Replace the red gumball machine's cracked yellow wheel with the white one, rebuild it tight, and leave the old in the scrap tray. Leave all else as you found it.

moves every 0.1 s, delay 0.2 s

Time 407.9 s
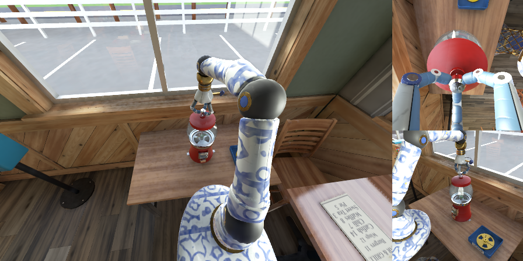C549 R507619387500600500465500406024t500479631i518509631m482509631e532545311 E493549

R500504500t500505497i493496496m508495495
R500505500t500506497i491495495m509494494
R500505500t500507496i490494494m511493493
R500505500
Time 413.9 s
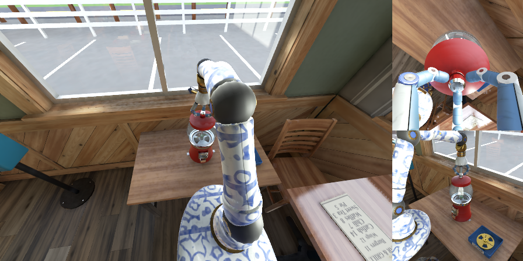C549 R507622388500600500590500544035t500474632i523512632m478513632e516545308 E493549

R500499500500446501500m499500500
R500499500500447501500
R500500500501446500500
R500500500501447500500
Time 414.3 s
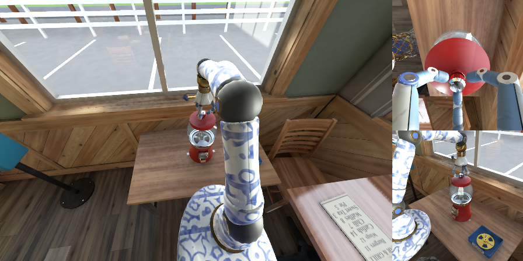C549 R507622388500600499530501595036t500474632i523513632m478513632e520545309 E493549

R500500499500446500500
R500500500500447501500
R500500500500446501500
R501499500500446500500
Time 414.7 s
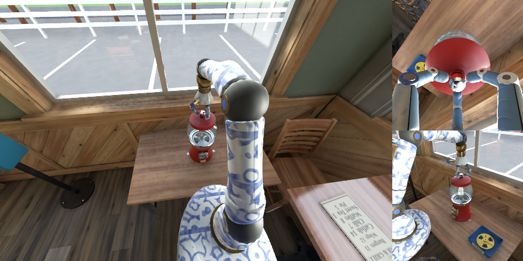C549 R507622388500600500451500587036t500474632i523513632m477513632e523545309 E493549

R501500500500446500500
R500500500500447500500
R500500500501446501500
R500499500501447501500
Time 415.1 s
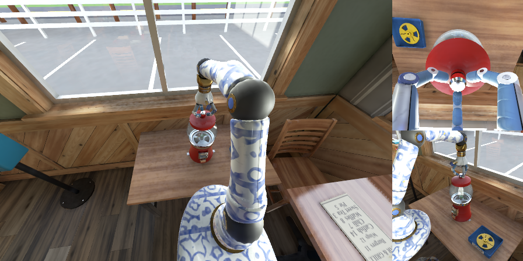C549 R507622388500600499403500524036t500474632i523513632m477513632e526545310 E493549

R500499500500447500500
R500500500500446500500
R500500500501446501500
R500500500501446501500
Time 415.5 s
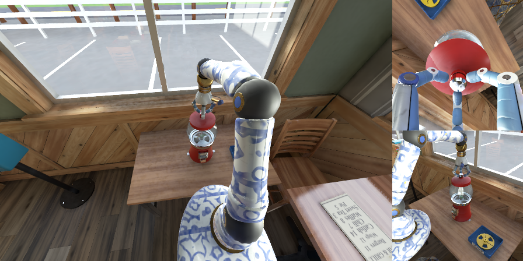C549 R507622388500600500411500455036t500474632i523513632m477513632e530546311 E493549

R500500500501450500500
R500500500500469500500
hold
hold
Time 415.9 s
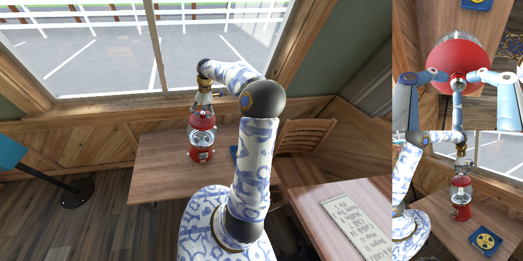C549 R507622388500600500480500402036t500474632i523513632m477513632e534546312 E493549

hold
R500499500501501500500t500506500i496497500m505498500
R500500500t500511500i491495500m510495500
R500500500500502500500t500503500i497498500m503498500
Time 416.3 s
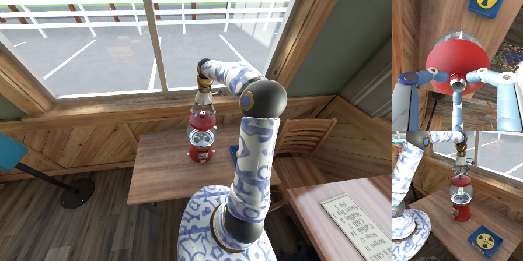C549 R507622388500600499489499401036t500474632i523513632m477513632e534546313 E493549

R500500500500505500500t500501498i496498497m504498497
R500500500500511500500t500505495i490495492m510494492
R500500500500519500500t500511493i484491488m516491488
R500500500500533500500
